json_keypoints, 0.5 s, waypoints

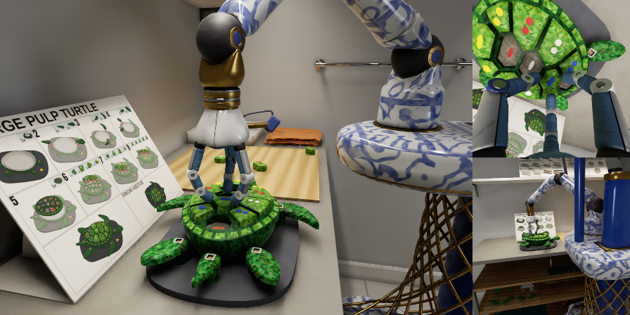R 442 390 928, 1 -2 -100, 0 100 -2, 37, tips 0 -27 146, 23 13 146, -23 13 147. Base. Camera 301 887 1149, 22 -93 -29, -97 -23 -1
{"arm": {"points": [441.0, 392.1, 1047.6, 441.8, 361.8, 928.0, 441.8, 418.8, 927.1], "thumb": [0.0, -26.7, 146.2], "index": [23.2, 13.2, 146.2], "middle": [-22.6, 13.0, 146.5]}, "base": [0.0, 0.0, 0.000]}

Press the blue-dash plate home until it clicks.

{"arm": {"points": [440.3, 389.9, 1056.1, 441.4, 367.0, 936.3, 441.9, 410.3, 935.9], "thumb": [0.0, -19.5, 146.2], "index": [17.0, 10.1, 146.2], "middle": [-15.9, 8.5, 146.6]}}
